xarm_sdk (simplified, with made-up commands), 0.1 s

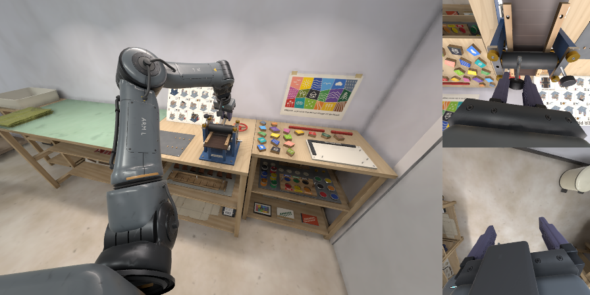R 420 -330 260, 0 0 -100, 0 -100 0, 94. L 289 828 251, 18 42 -89, -86 51 7, 30. Base. Head 83 36. Camera 171 87 602, 10 80 -59, 99 -12 0
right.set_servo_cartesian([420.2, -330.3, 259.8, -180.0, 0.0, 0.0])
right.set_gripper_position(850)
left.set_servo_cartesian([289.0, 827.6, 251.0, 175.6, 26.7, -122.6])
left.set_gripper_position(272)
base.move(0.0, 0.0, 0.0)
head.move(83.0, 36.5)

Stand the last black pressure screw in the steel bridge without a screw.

left.set_servo_cartesian([294.9, 827.9, 252.6, 175.4, 29.4, -122.2])
left.set_gripper_position(2)
base.move(-0.1, -0.2, 0.0)
head.move(82.9, 36.5)
